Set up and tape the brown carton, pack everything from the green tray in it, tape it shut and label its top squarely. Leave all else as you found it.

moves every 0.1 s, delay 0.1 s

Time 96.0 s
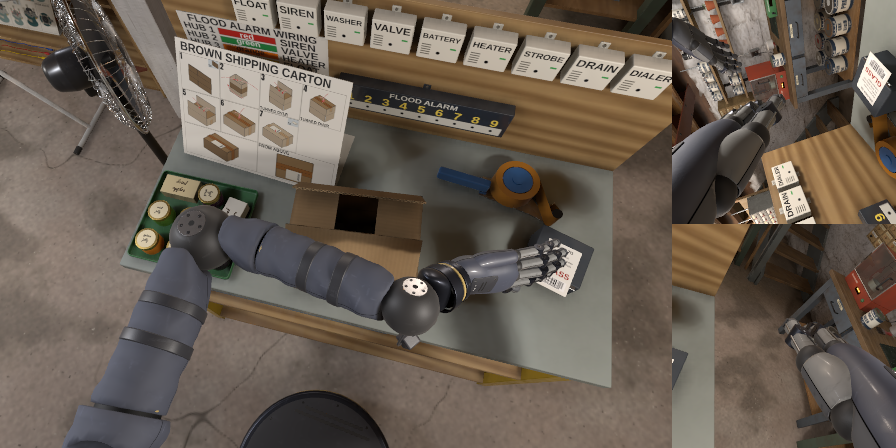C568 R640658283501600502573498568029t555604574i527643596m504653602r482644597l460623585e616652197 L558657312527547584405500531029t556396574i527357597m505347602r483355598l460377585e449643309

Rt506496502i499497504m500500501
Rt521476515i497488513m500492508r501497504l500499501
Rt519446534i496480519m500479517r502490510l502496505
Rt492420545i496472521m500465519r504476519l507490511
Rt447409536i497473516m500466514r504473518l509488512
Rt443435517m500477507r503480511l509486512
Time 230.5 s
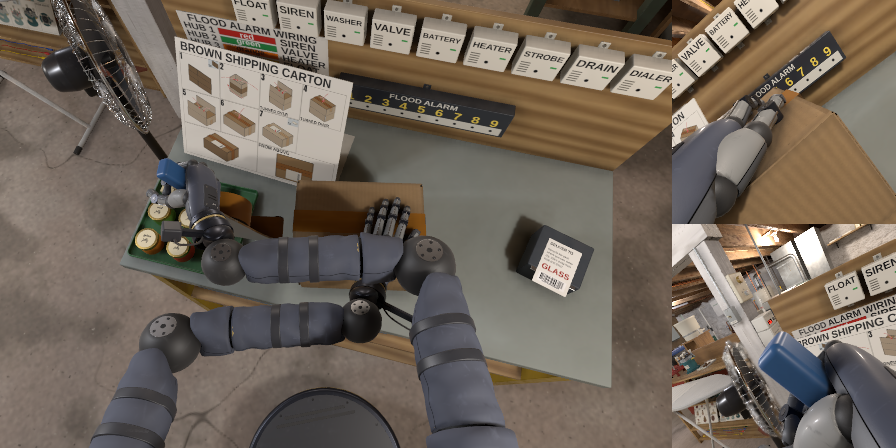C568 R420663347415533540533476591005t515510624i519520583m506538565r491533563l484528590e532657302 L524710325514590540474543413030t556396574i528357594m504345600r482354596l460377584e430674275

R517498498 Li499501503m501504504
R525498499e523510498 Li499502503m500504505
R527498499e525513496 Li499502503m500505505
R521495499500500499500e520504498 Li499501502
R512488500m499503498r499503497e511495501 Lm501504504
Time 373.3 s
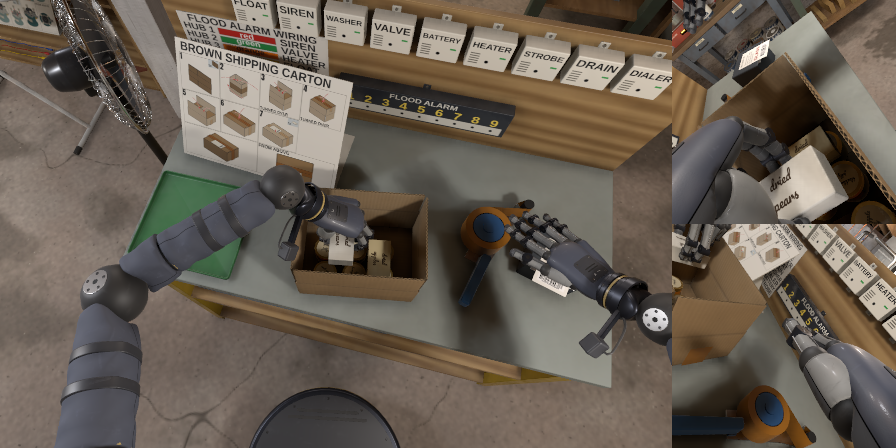C568 R589687308488597519449477583027t555604574i526641600m504651606r483644598l460623585e625625205 L501704328500600500400500509044t515487624i524427625m507428625r490458556l478459551e411662291

L500540500
L500531500501500500500
L499520500
L499513499
L500506500e500499500
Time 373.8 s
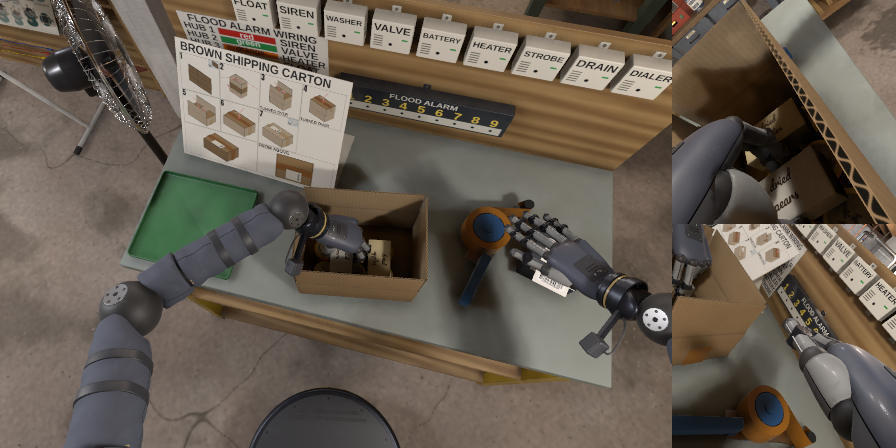C568 R589687308488597519449477583027t555604574i526641600m504651606r483644598l460623585e625625205 L501724328500600500400500509044t515487624i524427625m507428625r490458556l478459551e413672288

hold
hold
hold
Lt501486499i500506499m499508498r500499500
Lt500495500i500502500m500503500
Lt500501500i500499500m500499500r500501500
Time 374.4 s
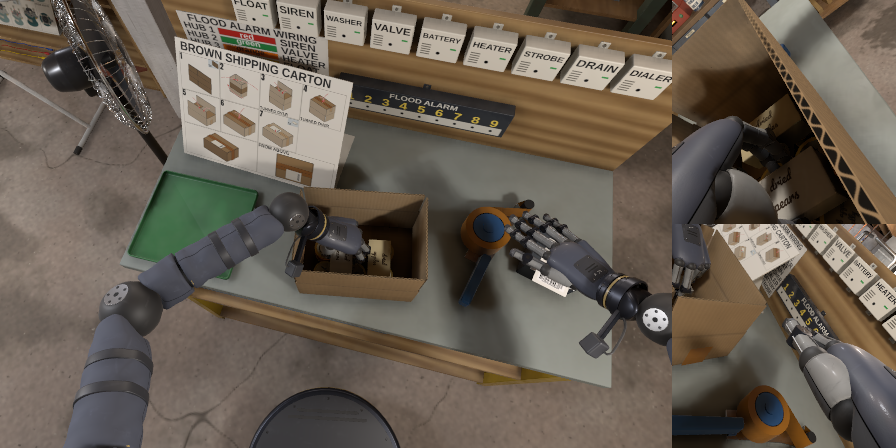C568 R589687308488597519449477583027t555604574i526641600m504651606r483644598l460623585e625625205 L501725328500600500400500509045t515487624i524427625m506428625r490457556l478459551e413671288

Lt500502500i500498500m500498500r500501500
Lt500503500i500497500m500497500
Lt500504500i500496500m500496500
Lt500510500i500486500m500486500r500500503l500500503
Lt500506500m500487500r500501504l500501503
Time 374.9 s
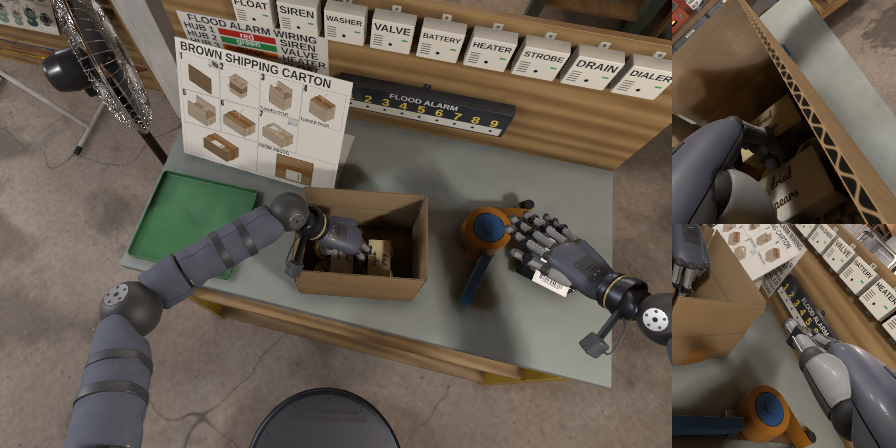C568 R589687308488597519449477583027t555604574i526641600m504651606r483644598l460623585e625625205 L501725328500600500400500509054t515492624i524423626m507423625r490458556l478459551e413671288

Lt500503500r500501507l501502506
Lt500499500m500496500l500501503
Lr500501504
Lr500500502l500500502
L500498500r500500502
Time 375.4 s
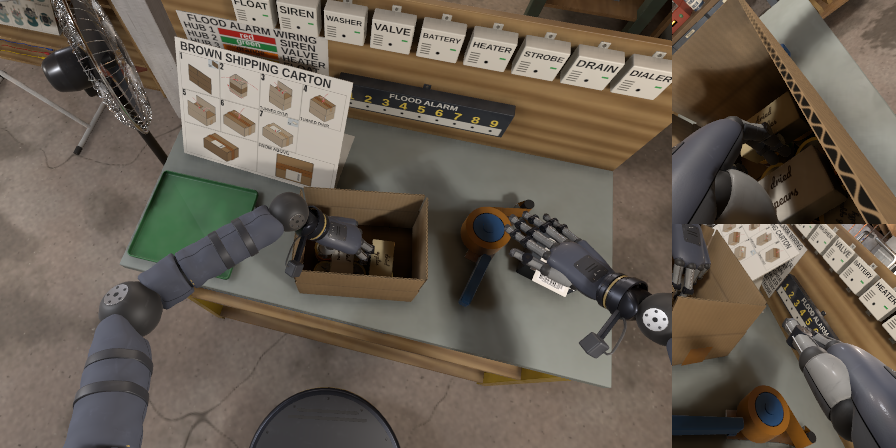C568 R589687308488597519449477583027t555604574i526641600m504651606r483644598l460623585e625625205 L501725328500600500400500508070t515496624i524411626m507411625r490460564l478460556e413672288

L500489500
L500477500l500500502
L500464500
L500455500l501500501
L499451500
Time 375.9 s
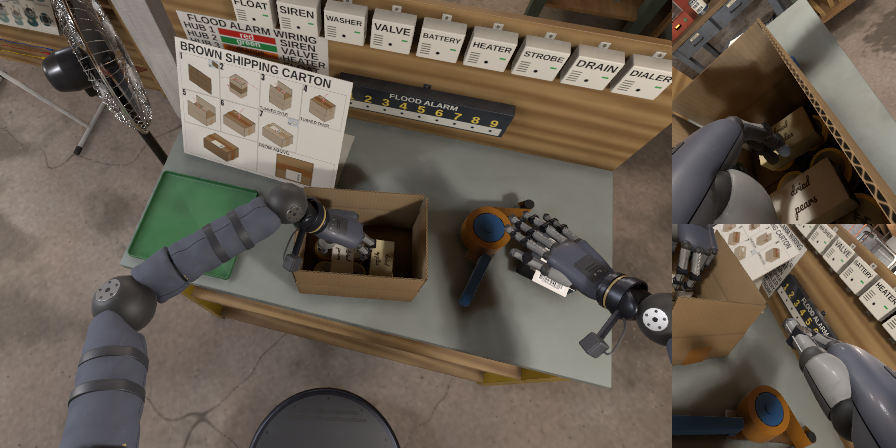C568 R589687308488597519449477583027t555604574i526641600m504651606r483644598l460623585e625625205 L501713328500600500400500509070t515496625i524411626m507411625r490460566l478460559e412668289

L500451500
L500451499e498474508
L500452499
L500459500
L500468500
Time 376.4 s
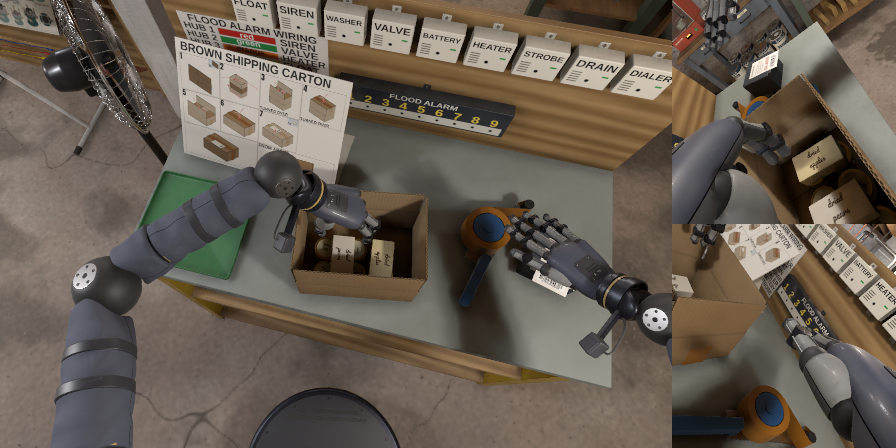C568 R589687308488597519449477583027t555604574i526641600m504651606r483644598l460623585e625625205 L501687328500600501400500508070t515496625i524411626m507411625r490460566l479460559e410655293

L500482500
L500494500
hold
hold
L508512519500488500500
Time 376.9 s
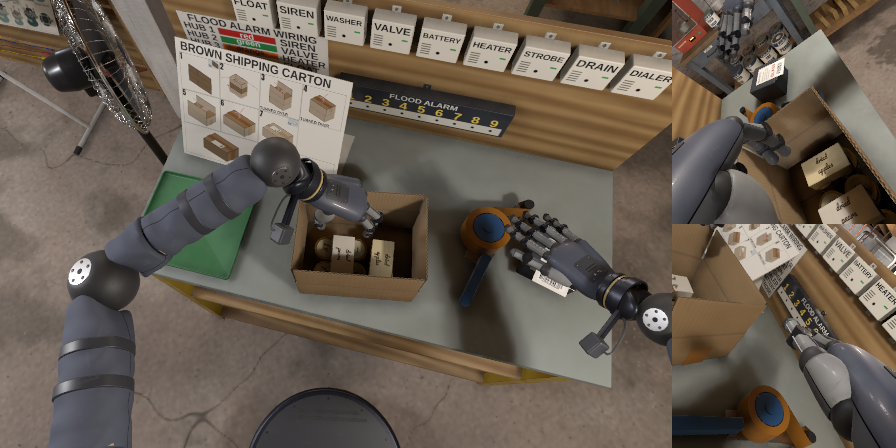C568 R589687308488597519449477583027t555604574i526641600m504651606r483644598l460623585e625625205 L501680328500600500400500509070t515496625i524411626m507411625r490460566l479460559e411651295

L516524536500478500500
L514532533500481500500
L508533523500489500500e511509500
L503529516500495500500
L500520514
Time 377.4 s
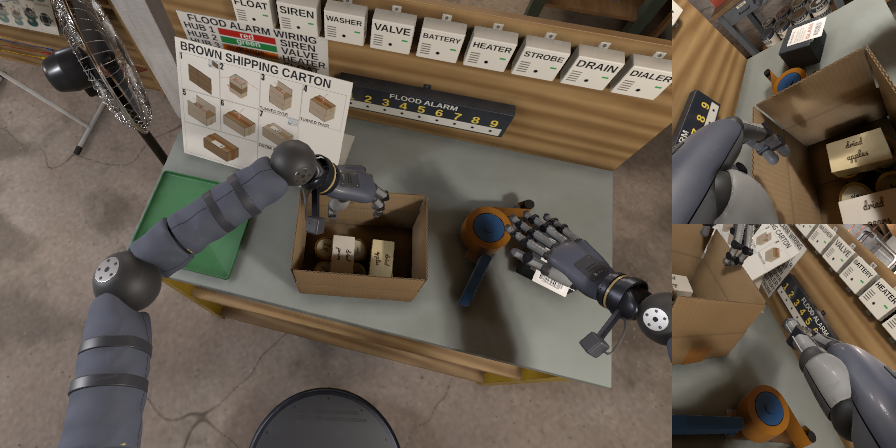C568 R589687308488597519449477583027t555604574i526641600m504651606r483644598l460623585e625625205 L507694342499600499402499483070t515496625i524411626m507411625r490460566l479460559e418654295

L500511514
L501504516
L502500517501500500500
L502500516
L501499510
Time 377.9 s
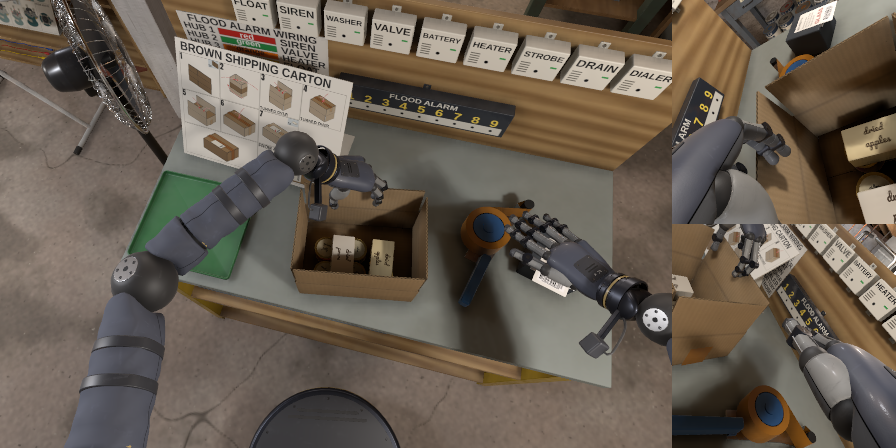C568 R589687308488597519449477583027t555604574i526641600m504651606r483644598l460623585e625625205 L507698350500600500402500482070t515496625i524411626m507411625r490460566l479460559e424656296

L500496503
L499489493m498498500
L498481485
L494476484
R499500499 L488475486
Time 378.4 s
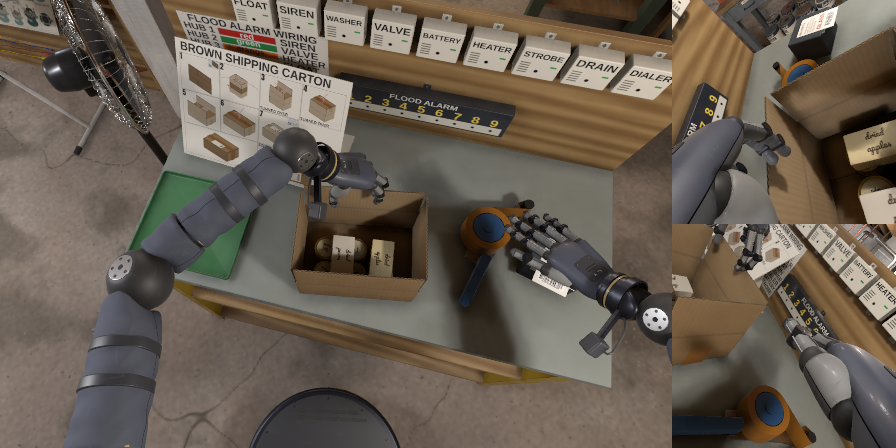C568 R589687308488597519449477583027t555604574i526641600m504651606r483644598l460623585e625625205 L507692347500600500402500482070t515496625i524411626m506410625r490460566l479460559e423654296

R497502498504499500500 L475481487499499501500m501500500
R495505497507498501500 L463488488499498502500e464493494
R492509496507497502500 L452493487499498503500e456495489
R490513496505496504500 L444496485499498503500e453498485
R487519499504493506500 L441502483499498504500e451499480
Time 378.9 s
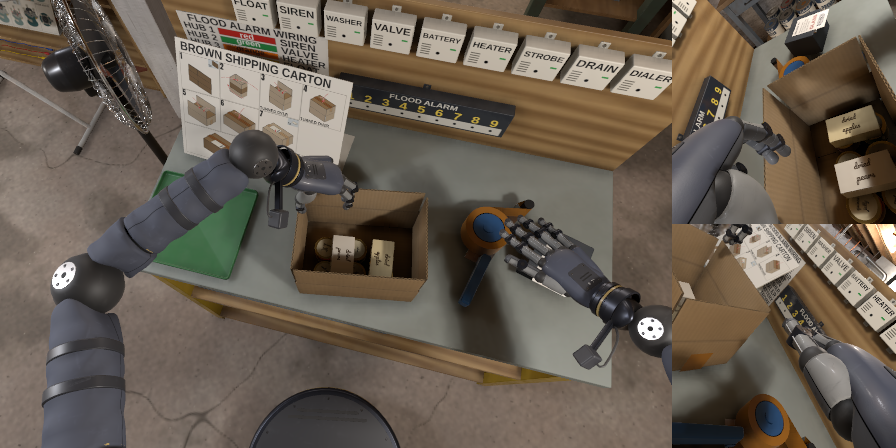C568 R586690307485595527446469579027t555604574i526641600m504651606r483644598l460623585e624624204 L488685340497600500402497479070t515496625i524411625m507410625r490460566l479460559e406650293

R485524504503491507500 L440506482499498504500
R484531509502488505500 L442514481498498503500
R483536514501486503500 L445522480498498503500
R483538519500486502500 L450530480498499504500
R484538521500486500500 L456535481498499503500
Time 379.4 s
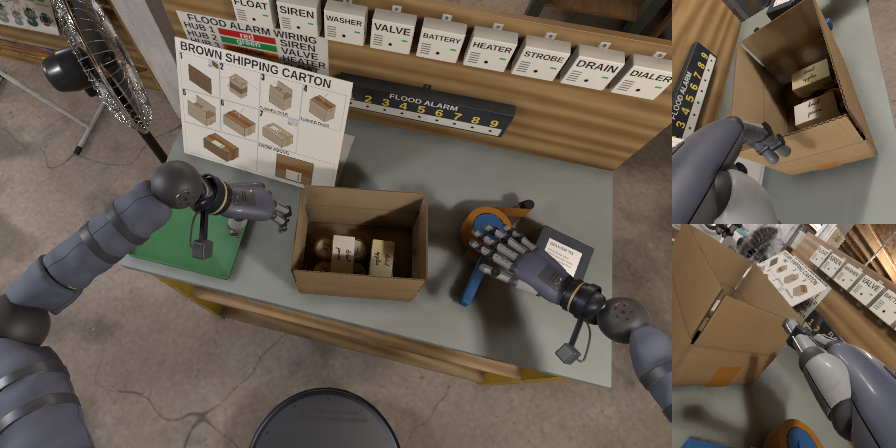C568 R577706311470592526435461565027t555604574i526641600m504651606r483644598l460623585e625640212 L457692330491600498404490475070t515496625i524411626m507410625r490460566l479460559e380652279

R486536522500486498500 L462537482499498503500
R488531520501488497500 L469535484
R493518512501493497500 L482522490499500501500
L494508496
hold
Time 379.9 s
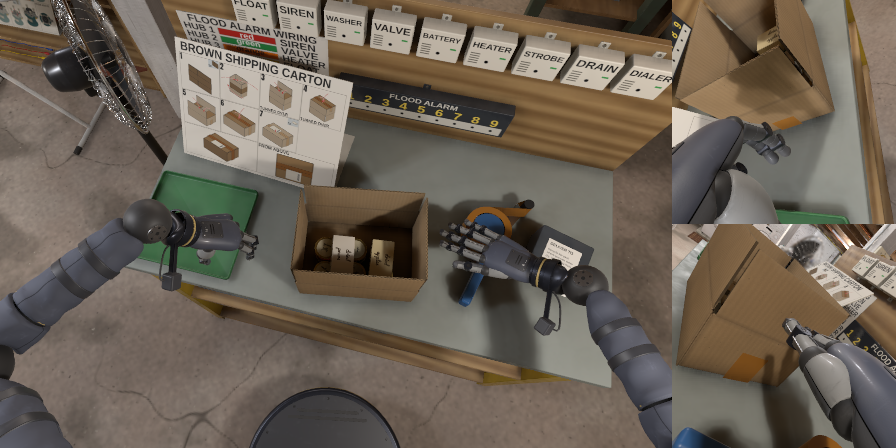C568 R571721321468593520422463550027t555604574i526641600m504651606r483644598l460623585e619661228 L440707322487599497404487474070t515496625i524411625m507410625r490460566l479460559e367656265

hold
hold
hold
R500500501
R501500501
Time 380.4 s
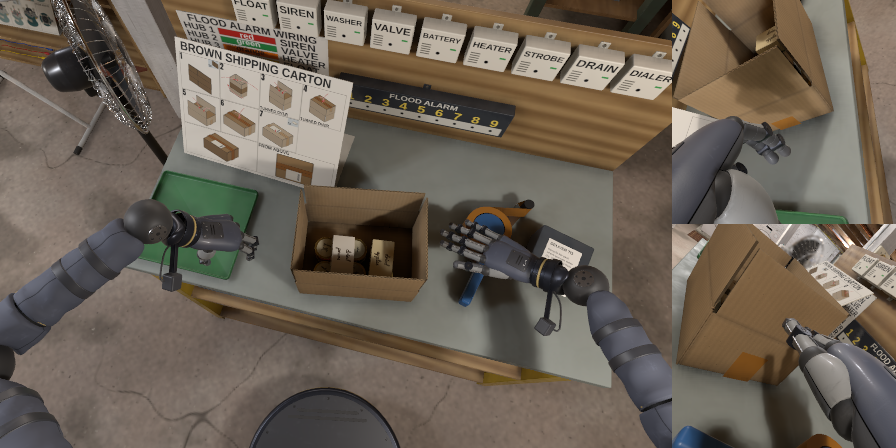C568 R571721320469593520422463550027t555604574i526641600m504651606r483644598l460623585e619660228 L441708322487599496404486474070t515496625i524411626m507410625r490460566l479460559e367656265

R501500500
hold
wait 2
R500500500 Lt505497501i500496500
Lt531480499i500485497m500491501r500501507l500501501
Lt553455487i501466488m499468498r498493532l499500516
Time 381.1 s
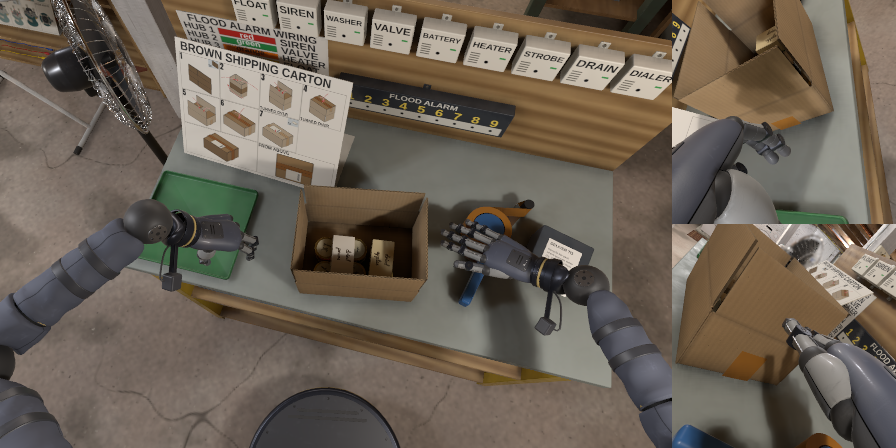C568 R572721321469593520422463550027t555604574i526641600m504651606r483644598l460623585e619661228 L441708322487599496404486474070t516496625i524410626m507410625r490460566l479460559e367656265

Lt550433468i502456478m498455490r494453553l492480540
Lt518424455i502467480m498454481r490408533l483437537
Lt489440460i501483486m499468480r490407500l479423512
Lt481467478i500493493m499485488r499440478l487441489
Lt491490493i500494494m500492492r502479484l497475486
